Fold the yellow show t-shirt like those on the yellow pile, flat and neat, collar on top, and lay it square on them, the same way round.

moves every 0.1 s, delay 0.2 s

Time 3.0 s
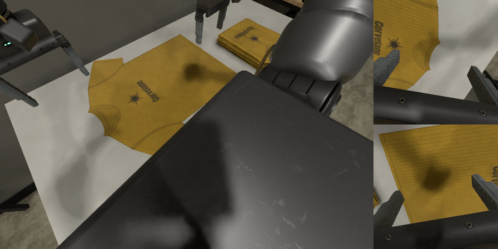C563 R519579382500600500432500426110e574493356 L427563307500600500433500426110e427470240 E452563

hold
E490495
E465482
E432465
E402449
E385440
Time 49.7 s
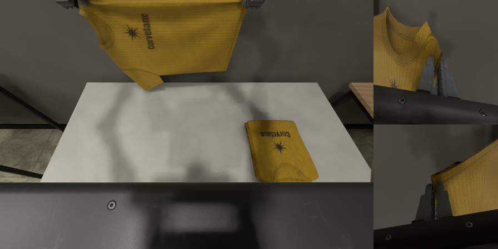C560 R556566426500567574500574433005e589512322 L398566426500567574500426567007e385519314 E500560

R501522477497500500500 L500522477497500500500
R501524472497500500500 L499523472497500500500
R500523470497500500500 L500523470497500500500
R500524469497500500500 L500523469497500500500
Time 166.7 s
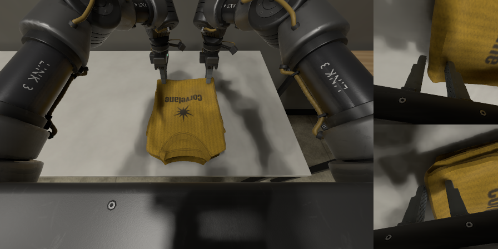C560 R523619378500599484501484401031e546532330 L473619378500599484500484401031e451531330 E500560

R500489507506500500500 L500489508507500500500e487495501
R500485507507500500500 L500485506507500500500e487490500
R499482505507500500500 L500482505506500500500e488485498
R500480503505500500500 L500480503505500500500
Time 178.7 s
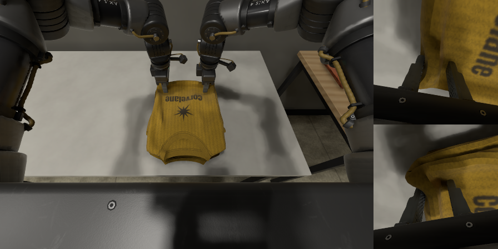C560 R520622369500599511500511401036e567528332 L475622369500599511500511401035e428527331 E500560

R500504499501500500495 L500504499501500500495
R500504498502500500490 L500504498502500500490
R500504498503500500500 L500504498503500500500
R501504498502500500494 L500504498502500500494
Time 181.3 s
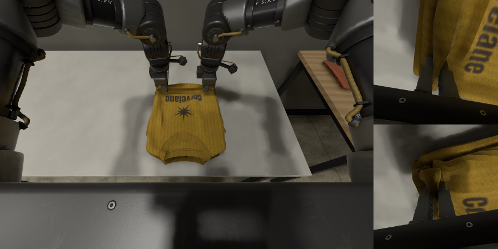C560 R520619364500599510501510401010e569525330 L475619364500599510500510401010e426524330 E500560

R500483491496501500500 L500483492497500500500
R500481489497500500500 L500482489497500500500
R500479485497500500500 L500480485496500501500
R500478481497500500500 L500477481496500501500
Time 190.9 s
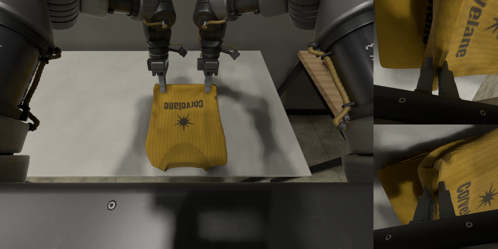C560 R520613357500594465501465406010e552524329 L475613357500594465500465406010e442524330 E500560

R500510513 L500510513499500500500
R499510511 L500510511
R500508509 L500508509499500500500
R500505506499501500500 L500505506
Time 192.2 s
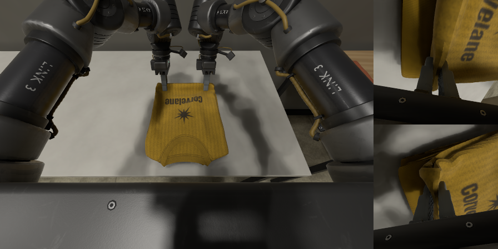C560 R520619364500593463500463407010e542533329 L475619364501593463500463407010e453532330 E500560

R500501507503500500500 L500501507503500501500
R500501507503500500500 L500500507504500500500
R500500507503500500500 L500501507503500500500
R500501506503500500500 L500500507503500500500
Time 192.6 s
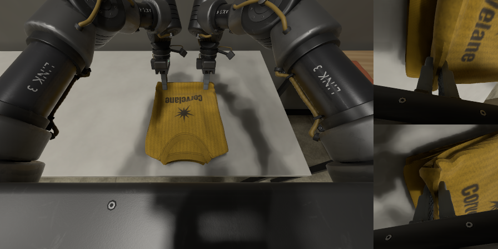C560 R520620366500594466500466406010e542533329 L475620366500594466500466406010e453532330 E500560

R500501506503500500500 L500501506503500500500
R500501505503500500500 L500500505503500500500
R500500504 L500500504
hold
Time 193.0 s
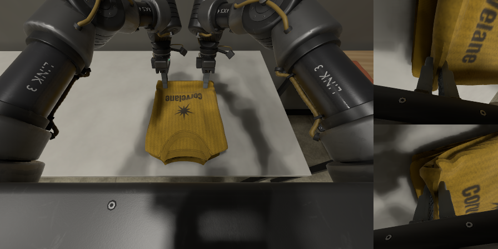C560 R520620369500595470500470405010e542533330 L475620369500595470500470405010e452532330 E500560

hold
hold
hold
R500500502500500500521 L500500502500500500520
R500500504 L500500504
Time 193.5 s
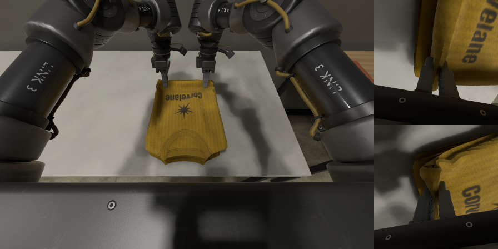C560 R520620369500596471500471404010e542533330 L475620369500596471500471404010e453532330 E500560

hold
R500500502500500500522 L500500502500500500517
R500499501501500500500 L500500501501500500500
R500499502503500500500 L500499502503500500500
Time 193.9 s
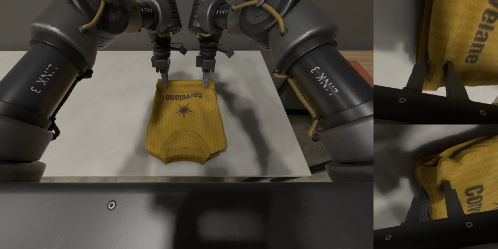C560 R520620370500596471500471404032e541534329 L475620370500596470500470404031e454533330 E500560

R500498504504500500500 L499498504504500500500
R500498505505500500503 L499497505505500500503
R500496506505500500500 L500497506506500500500
R501495506506500500500 L500495506506500500500
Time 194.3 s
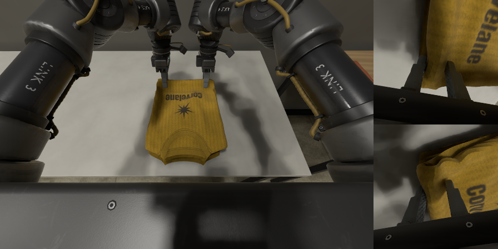C560 R520619372500597475500475403035e543532330 L475619372500597475500475403034e452531330 E500560

R500493506506500500500 L500493506506500500500
R500492506506500500500 L500492506506500500500
R500489507507500500500 L500489508507500500500
R499487508507500500500 L500487508507500500500
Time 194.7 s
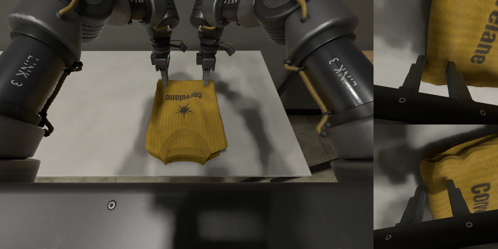C560 R520617374500599483500483401035e547529330 L475617374500599483500483401034e447528330 E500560

R500483508508500500500 L500483507507500500500
R500481506507500500514 L500481505507500500514
R502479503505500500500 L499479504506500500500
R504479501503500500526 L496479501503500500526
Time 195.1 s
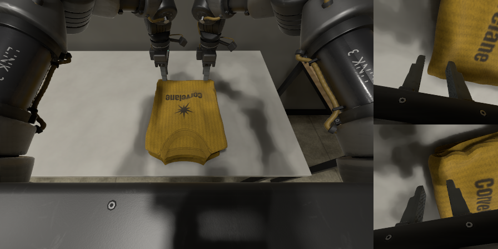C560 R520611377500600493500493400035e552523329 L475611377500600493500493400034e444522329 E500560

R506479499502500500500 L494478500501500500500
R509478499501500500523 L491478499501500500518
R512477499501500500500 L488477499
R514476498501500500513 L485476497502500500512e484485496
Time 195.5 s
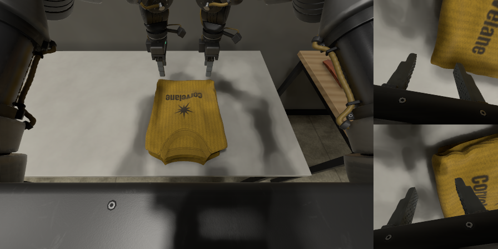C560 R523601377500600497500497400073e555516327 L472601377500600497500497400073e440515327 E500560

R516475497501500500500 L484476496
R518475496501500500512 L482475496501500500512
R518476495501500500500 L482476495501500500500
R518478494501500500512 L483477494501500500512
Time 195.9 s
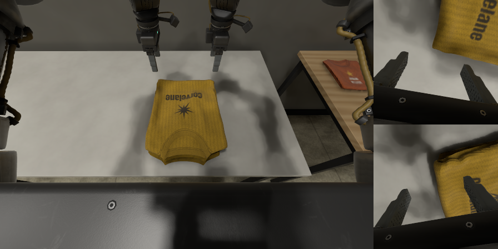C560 R528593377500600498500498400098e562509325 L467593376500600499500499400097e433509325 E500560

R515482494501500500500 L485482494
R512486496 L488487496
R506493498 L494493498500500500500
hold
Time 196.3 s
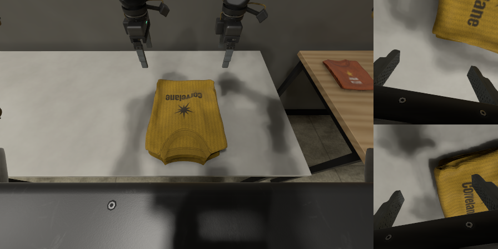C560 R535585375500600500500500400110e569504322 L460585374500600500500500400109e427503322 E500560

L500500500
R500500500
hold
hold
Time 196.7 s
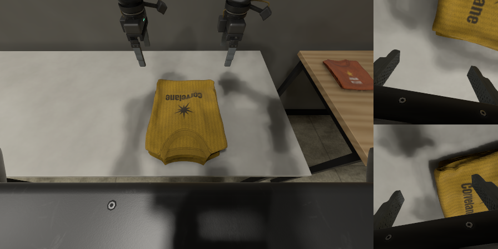C560 R535585374500600500500500400110e569503322 L460585374500600500500500400109e426503321 E500560

hold
hold
hold
hold
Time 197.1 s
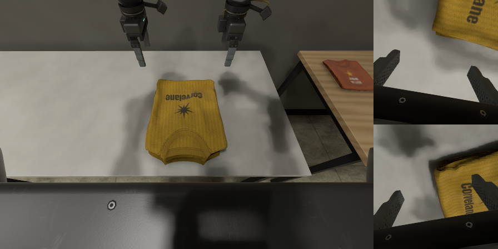C560 R535585374500600500500500400110e569503322 L460585374500600500500500400109e426503322 E500560

hold
hold
hold
hold
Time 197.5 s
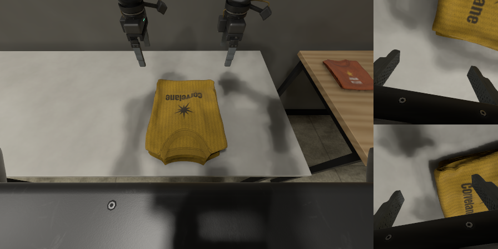C560 R535585374500600500500500400110e569503322 L460585374500600500500500400109e426503322 E500560

done
